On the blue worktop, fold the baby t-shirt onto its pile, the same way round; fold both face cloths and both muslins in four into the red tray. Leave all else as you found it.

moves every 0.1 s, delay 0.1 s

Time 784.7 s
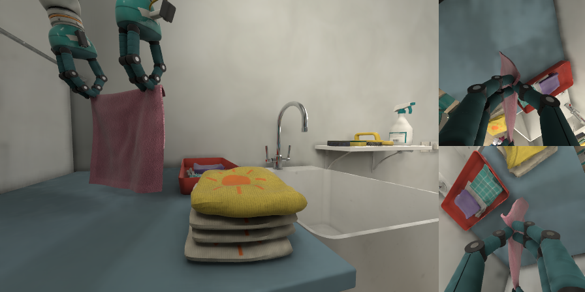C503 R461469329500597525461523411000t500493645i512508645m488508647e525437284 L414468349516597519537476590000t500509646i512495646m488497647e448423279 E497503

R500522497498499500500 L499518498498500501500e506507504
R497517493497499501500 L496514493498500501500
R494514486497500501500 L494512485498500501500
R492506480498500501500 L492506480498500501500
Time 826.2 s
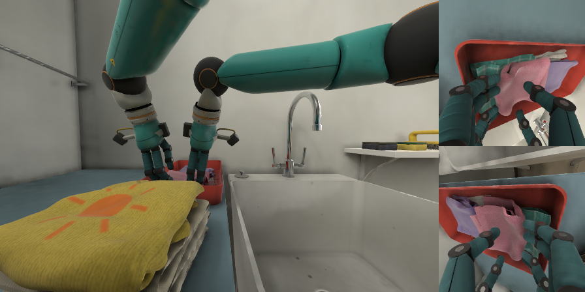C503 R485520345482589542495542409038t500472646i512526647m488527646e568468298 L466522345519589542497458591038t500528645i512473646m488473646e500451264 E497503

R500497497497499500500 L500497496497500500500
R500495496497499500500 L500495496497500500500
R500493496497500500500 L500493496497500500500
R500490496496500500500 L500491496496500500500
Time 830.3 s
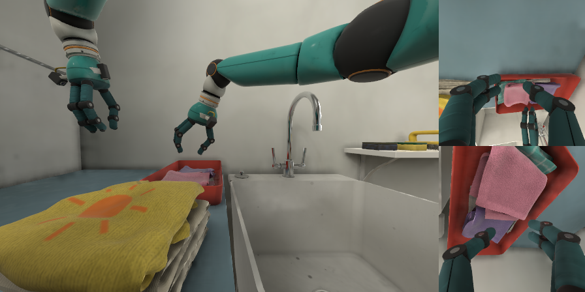C503 R477507365461588525416476451054t500464645i512535646m488535646e553466298 L430490339516597516500484599036t500527645i512474647m488474646e473435278 E497503

R493522517497512506500 L494500498
R495522515498510504500 L495500499500500501500
R496517512499507503500 L497499499
R498509506
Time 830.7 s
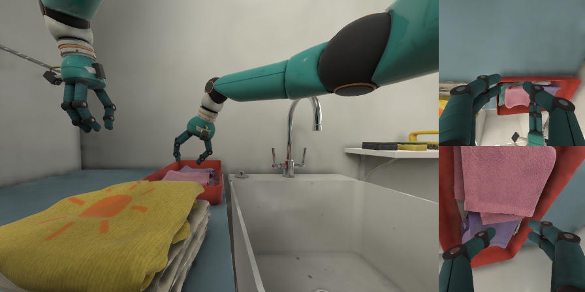C503 R474516372458587528411468468054t500464645i512535646m488535646e546472298 L427490339515598515500485599036t500527645i512474647m488474646e472435278 E497503

R500503502
hold
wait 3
R499500500
R499499500
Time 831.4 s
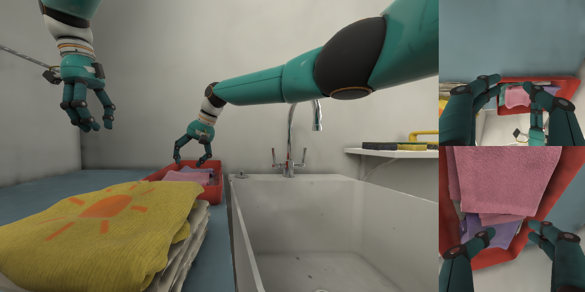C503 R474517372458586529411467468054t500464645i512535646m488535646e545473298 L427490339515598515500485599036t500527645i512474647m488474646e472435278 E497503

hold
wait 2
R500501500
R500503499
R501505499
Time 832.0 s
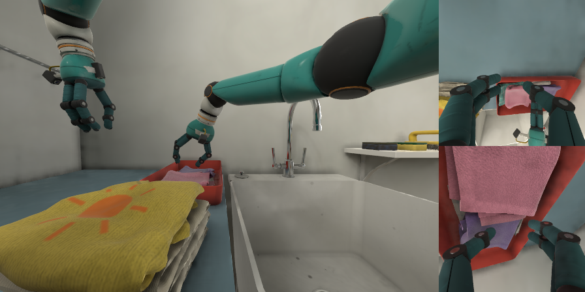C503 R474517372458586529411468468054t500464645i512535646m488535646e545473297 L427490339515598515500485599036t500527645i512474647m488474646e472435278 E497503

R502506500
R501506500
R500506500
R500507500
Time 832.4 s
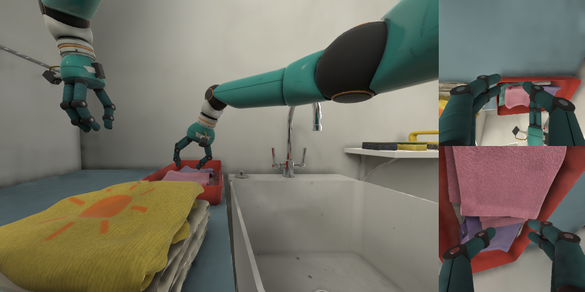C503 R474519372458586529411467468054t500464645i512535646m488535646e546474298 L427490339515598515500485599036t500527645i512474647m488474646e472435278 E497503

R500507500
R500507500
R500505500
R502503499
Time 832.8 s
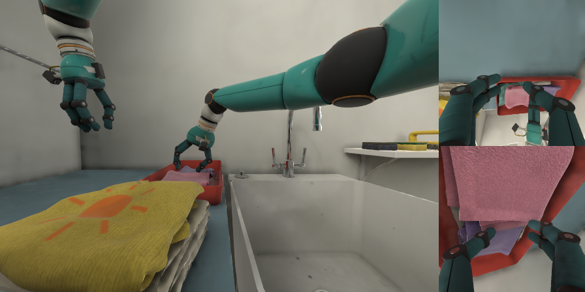C503 R474523372458586528411468468054t500464645i512535646m488535646e546476298 L427490339515598515500485599036t500527645i512474647m488474646e472435278 E497503

R503501498
R505500497
R506500496e511497503
R506500497
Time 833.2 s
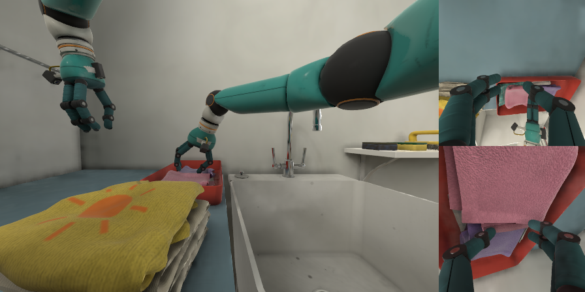C503 R475523371458586529411468468054t500464645i512535646m488535646e549476298 L427490339515598515500485599036t500527645i512474647m488474646e472435278 E497503

R504500497
hold
hold
hold
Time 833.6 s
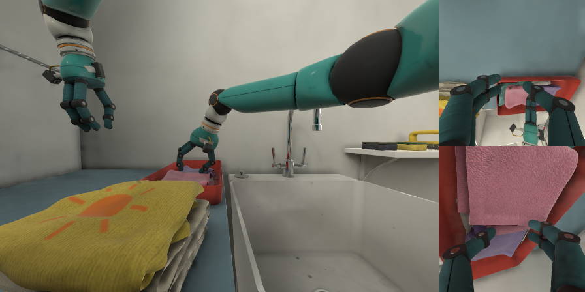C503 R477523370458586529411468468054t500464645i512535646m488535646e552476298 L427490339515598515500485599036t500527645i512474647m488474646e472435278 E497503

R498496501
R496492503
R493493504
R491498504
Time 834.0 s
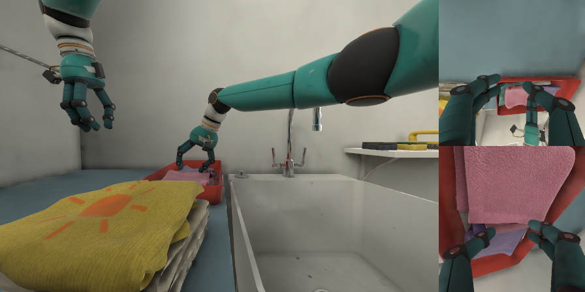C503 R476521371458586529411468468054t500464645i512535646m488535646e549474298 L427490339515598515500485599036t500527645i512474647m488474646e472435278 E497503

R493505503
R497509501
R500507500
L500500500
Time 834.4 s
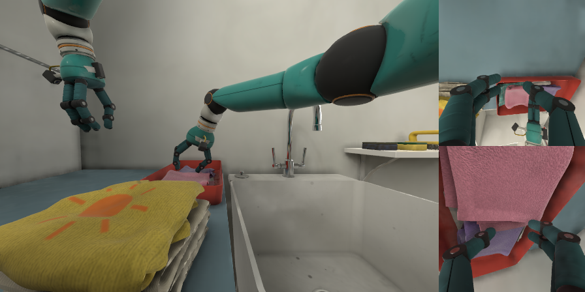C503 R474523372458586528411468468054t500464645i512535646m488535646e546476298 L427490339515598515500485599036t500527645i512474647m488474646e472435278 E497503

R500500500
hold
hold
R500501500
R500502500
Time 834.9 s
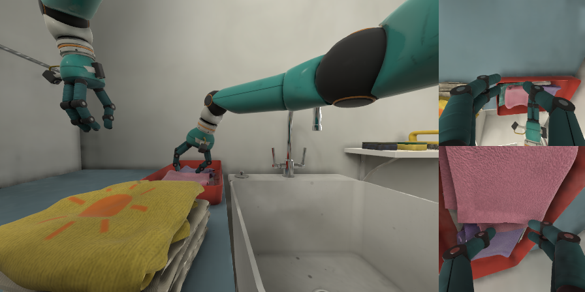C503 R474523372458586529411468468054t500464645i512535646m488535646e546476298 L427490339515598515500485599036t500527645i512474647m488474646e472435278 E497503

hold
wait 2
R500501500
R500502500
hold
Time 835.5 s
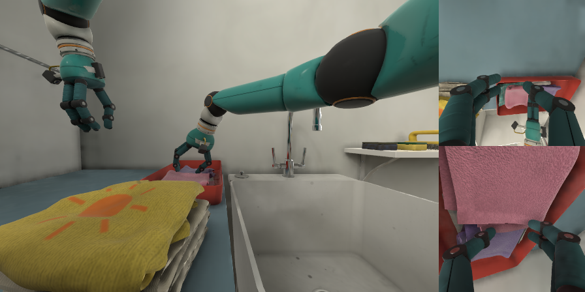C503 R474524372458586529411468468054t500464645i512535646m488535646e546476298 L427490339515598515500485599036t500527645i512474647m488474646e472435278 E497503

hold
hold
R500501500
R500502500t500499500
hold
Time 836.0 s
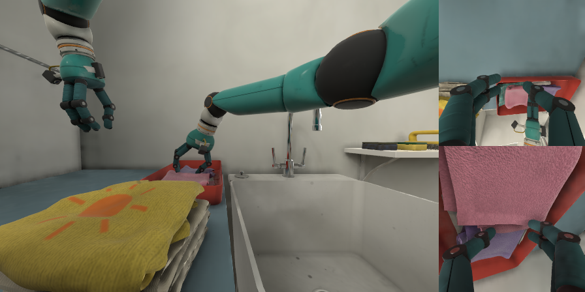C503 R474524372458586529411468468054t500464645i512535646m488535646e546476298 L427490339515598515500485599036t500527645i512474647m488474646e472435278 E497503

hold
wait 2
R502500499
R504500498
R505501498
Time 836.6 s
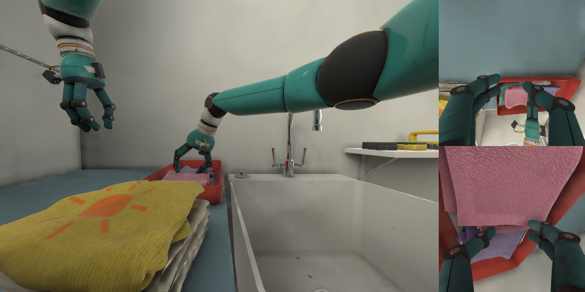C503 R474524372458586529411468468054t500463645i512535646m488535646e547476298 L427490339515598515500485599036t500527645i512474647m488474646e472435278 E497503

R505501498
R505500498
R504500498
R503501498
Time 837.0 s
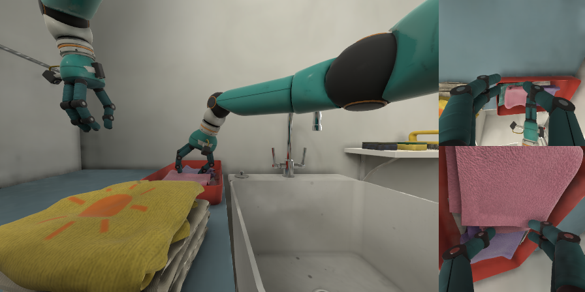C503 R476525371458586529411468468054t500463645i512535646m488535646e550477298 L427490339515598515500485599036t500527645i512474647m488474646e472435278 E497503

hold
R500500500
hold
hold
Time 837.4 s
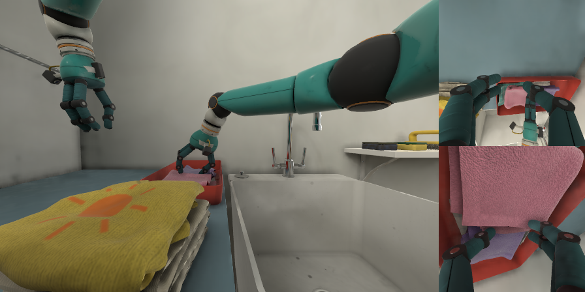C503 R477525370458586529411468468054t500463645i512535646m488535646e552477298 L427490339515598515500485599036t500527645i512474647m488474646e472435278 E497503

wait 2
R500497500
R500494500
R500490500
R499488500
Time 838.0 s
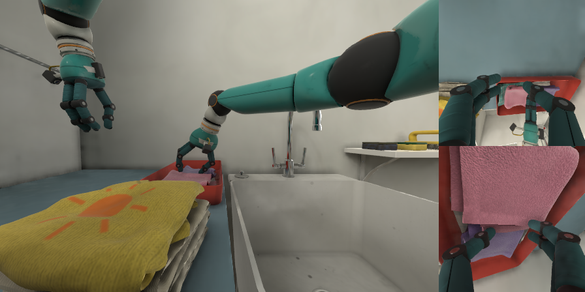C503 R477523370458586529411468468055t500463645i512535646m488535646e551476298 L427490339515598515500485599036t500527645i512474647m488474646e472435278 E497503

R496487502
R494488504
R493491504
R494494504
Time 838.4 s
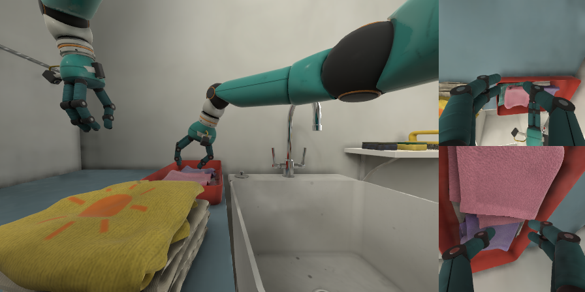C503 R475517372458586528411468468055t500463645i512535646m488535646e547473298 L427490339515598515500485599036t500527645i512474647m488474646e472435278 E497503

hold
hold
hold
hold
R500493499t500496500i500505500m500505500 L498498497t500505500i500496500m500496500
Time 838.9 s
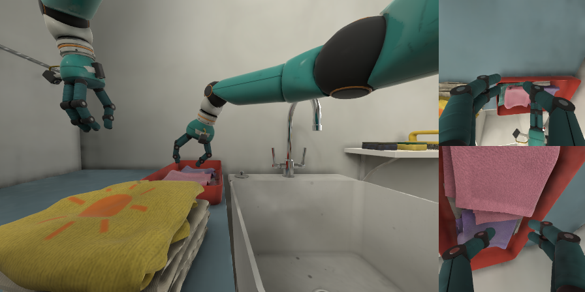C503 R474517372458586528411468468055t500463645i512535646m488535646e546472298 L427490339515598515500485599036t500527645i512474647m488474646e472435278 E497503

R499485498t500488500i500513500m500513500 L496496493t500513500i500487500m500487500
R500477496t500480500i500521500m500521500 L494494488499500500500t500521500i500479500m500479500
R501473493499500499500t500481500i500519500m500519500 L494494486499500501500t500523500i500477500m500477500
R502473490499499497500 L494493487499500501500e501492495
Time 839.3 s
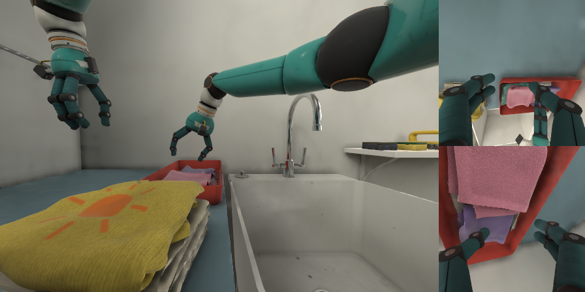C503 R474508370459587528411468468089t500446646i512553647m488552647e547468298 L425488334515598514500486599072t500545646i512456647m488456647e473433277 E497503

R503476486498498495500 L494493488
R506479482497498494500e505481499 L494494488499500501500
R507480479497498494500e509481499 L495496489
R509481475497497494500 L496495490i500499500m500499500
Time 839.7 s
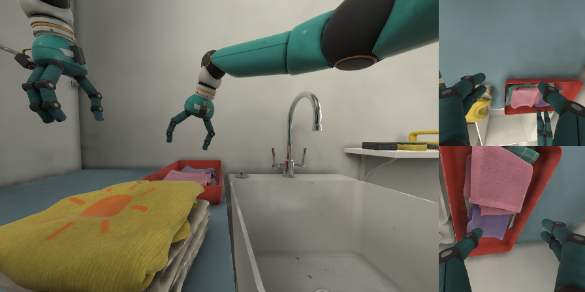C503 R476498363465591524409474467100t500441646i512558647m488557646e549460297 L422485329513598513500487599089t500554645i512448647m488448647e473431276 E497503

R510482473497497494500 L495495490499500500500
R510483472497497493500 L495495490
R509483473497497493500 L495495490499500501500
R508483474496498494500 L495495490
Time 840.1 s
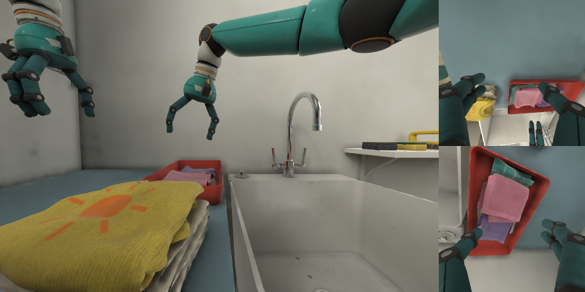C503 R480490351473594519409482463100t500441646i512558647m488558646e555455297 L420483325513598512500488599090t500554645i512447647m488447647e473429275 E497503

R507483474497498495500 L495495490
R507484474497498495500 L495494489499500501500
R507484475497498494500 L495494489
R507484475497498494500e503486496 L495495489
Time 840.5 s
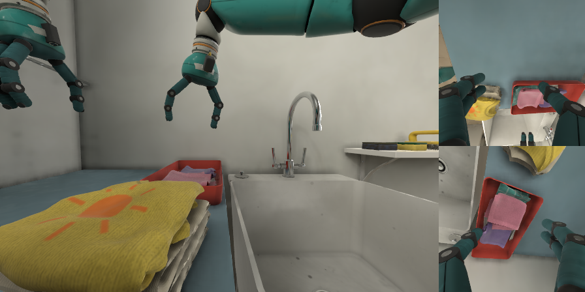C503 R483483339480597514409487461100t500441646i512558647m488558646e557450295 L418481320512599511500489599090t500554645i512447647m488447647e473428273 E497503

R506485473497498495500e504485496 L494495489499500500500e499493496
R506486473497498495500 L494495489499500501500e498493496
R506486474498498495500 L495494490
R505490479498498495500 L496496491499500501500
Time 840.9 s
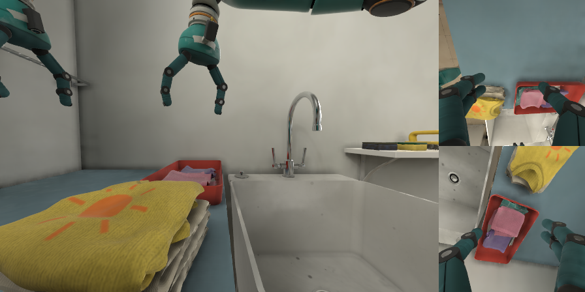C503 R486477329487599511409492459100t500441646i512558647m488558646e559445294 L416479316511599511501489599090t500554645i512447647m488447647e473425272 E497503

R503491485498498497500 L497496494
R501496492
hold
L500500500
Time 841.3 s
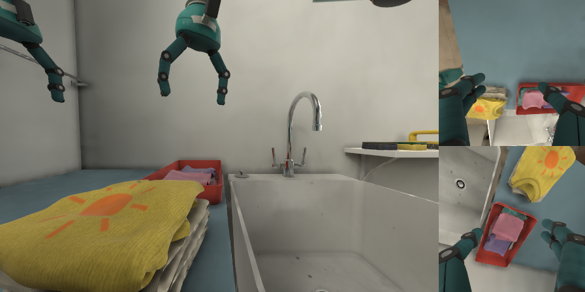C503 R487474323490599509410495457100t500441646i512558647m488558646e559442293 L414477314510599510501490599090t500554645i512447647m488447647e473425272 E497503

R500500500
hold
hold
hold
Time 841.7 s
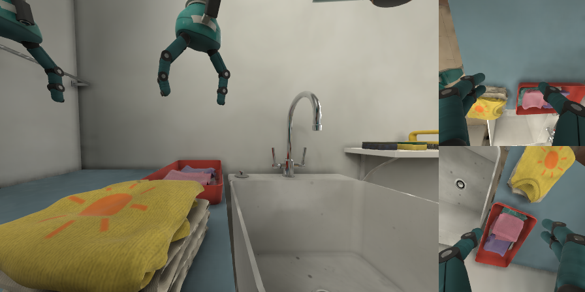C503 R487474323490599509410495457100t500441646i512558647m488558646e559442293 L414477314510599510501490599090t500554645i512447647m488447647e473425272 E497503

hold
hold
hold
hold
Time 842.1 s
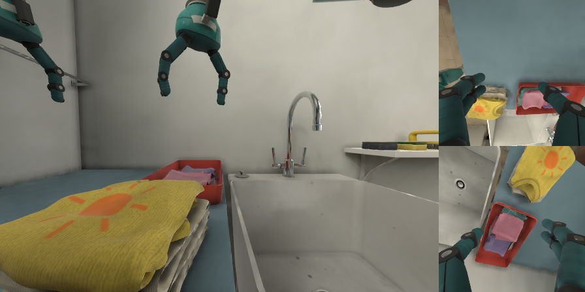C503 R487474323490599509410494457100t500441646i512558647m488558646e559442293 L414477314510599510501490599090t500554645i512447647m488447647e473425271 E497503

done
